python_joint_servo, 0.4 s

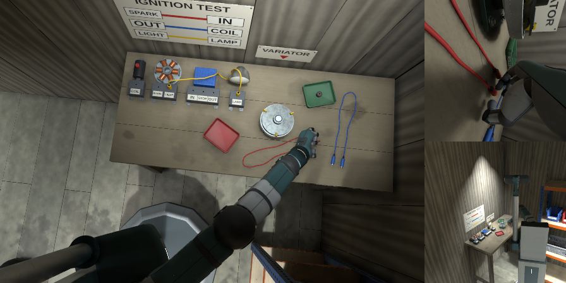R joints -27 69 73 -17 -57, 736 316 8, 64 -25 -73, 36 93 0, 14, tips 17 26 106, 17 68 107, 6 44 74. Torso joints 684. Base. Camera 330 216 1222, 4 17 -98, 97 -25 -1
arm.servo_j([-0.464, 1.212, 1.283, -0.302, -1.000])
arm.gripper.move(0.014)
arm.move_thumb(0.017, 0.026, 0.106)
arm.move_index(0.017, 0.068, 0.107)
arm.move_middle(0.006, 0.044, 0.074)
torso.move(0.684)
base.move(0.000, 0.000, 0.000)

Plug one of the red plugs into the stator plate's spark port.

arm.servo_j([-0.452, 1.222, 1.289, -0.318, -0.999])
arm.gripper.move(0.008)
arm.move_thumb(0.018, 0.030, 0.106)
arm.move_index(0.018, 0.063, 0.107)
